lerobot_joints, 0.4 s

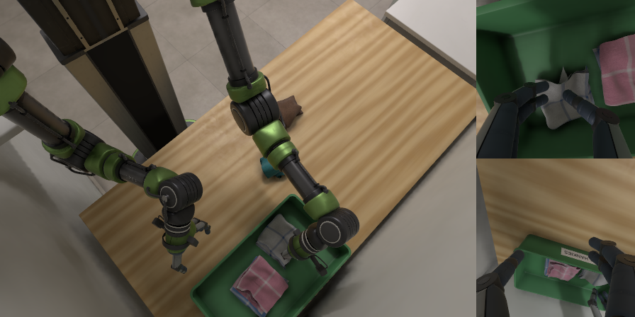R joints -28 -6 119 -48 -95 -99, 467 -129 915, 27 -1 -96, -46 87 -14, 100, tips 0 -58 146, 12 58 146, -12 58 146. L joints -5 29 66 37 -95 88, 643 115 854, 6 5 -100, -16 -98 -6, 21, tips 0 19 145, 12 -18 147, -12 -18 146. Torso joints 651. Base. Camera 561 -53 1750, -26 20 -94, 60 80 1
{"right_j1.pos": -28.1, "right_j2.pos": -5.6, "right_j3.pos": 119.4, "right_j4.pos": -48.1, "right_j5.pos": -95.4, "right_j6.pos": -98.6, "right_grip.pos": 79, "right_thumb_x.pos": 0.0, "right_thumb_y.pos": -58.5, "right_thumb_z.pos": 145.8, "right_index_x.pos": 11.5, "right_index_y.pos": 58.3, "right_index_z.pos": 146.4, "right_middle_x.pos": -11.5, "right_middle_y.pos": 58.4, "right_middle_z.pos": 146.3, "left_j1.pos": -4.9, "left_j2.pos": 29.5, "left_j3.pos": 66.3, "left_j4.pos": 36.8, "left_j5.pos": -95.2, "left_j6.pos": 88.0, "left_grip.pos": 16, "left_thumb_x.pos": 0.0, "left_thumb_y.pos": 19.4, "left_thumb_z.pos": 145.1, "left_index_x.pos": 11.5, "left_index_y.pos": -18.4, "left_index_z.pos": 146.6, "left_middle_x.pos": -11.5, "left_middle_y.pos": -18.2, "left_middle_z.pos": 146.5, "t1.pos": 651.3, "forward.pos": 0.0, "left.pos": 0.0, "turn_left.pos": 0.0}

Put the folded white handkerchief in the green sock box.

{"right_j1.pos": -28.1, "right_j2.pos": -5.6, "right_j3.pos": 119.5, "right_j4.pos": -48.1, "right_j5.pos": -95.4, "right_j6.pos": -98.6, "right_grip.pos": 79, "right_thumb_x.pos": 0.0, "right_thumb_y.pos": -58.7, "right_thumb_z.pos": 145.8, "right_index_x.pos": 11.5, "right_index_y.pos": 57.9, "right_index_z.pos": 146.5, "right_middle_x.pos": -11.5, "right_middle_y.pos": 58.9, "right_middle_z.pos": 146.7, "left_j1.pos": -3.9, "left_j2.pos": 35.6, "left_j3.pos": 55.7, "left_j4.pos": 35.1, "left_j5.pos": -94.7, "left_j6.pos": 78.6, "left_grip.pos": 17, "left_thumb_x.pos": 0.0, "left_thumb_y.pos": 19.3, "left_thumb_z.pos": 145.7, "left_index_x.pos": 11.5, "left_index_y.pos": -18.8, "left_index_z.pos": 146.7, "left_middle_x.pos": -11.5, "left_middle_y.pos": -18.5, "left_middle_z.pos": 146.3, "t1.pos": 651.3, "forward.pos": 0.0, "left.pos": -0.2, "turn_left.pos": 0.0}
